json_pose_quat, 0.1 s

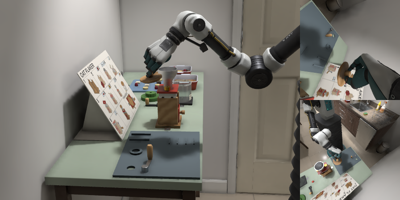R 571 -364 256, 44 -43 -78, 59 80 -11, 8, tips 15 30 124, 15 61 125, 7 45 63, -10 42 56, -22 42 51. Base. Camera 728 986 609, -10 -94 -32, -99 12 -4
{"arm": {"position": [0.571, -0.364, 0.256], "rotation": [0.293, 0.281, 0.902, -0.150], "gripper": 0.008, "thumb": [0.015, 0.030, 0.124], "index": [0.015, 0.061, 0.125], "middle": [0.007, 0.045, 0.063], "ring": [-0.010, 0.042, 0.056], "little": [-0.022, 0.042, 0.051]}, "base": [0.000, 0.000, 0.000]}

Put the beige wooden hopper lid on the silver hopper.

{"arm": {"position": [0.549, -0.405, 0.284], "rotation": [0.280, 0.354, 0.873, -0.186], "gripper": 0.000, "thumb": [0.016, 0.045, 0.120], "index": [0.017, 0.047, 0.120], "little": [-0.021, 0.041, 0.051]}}
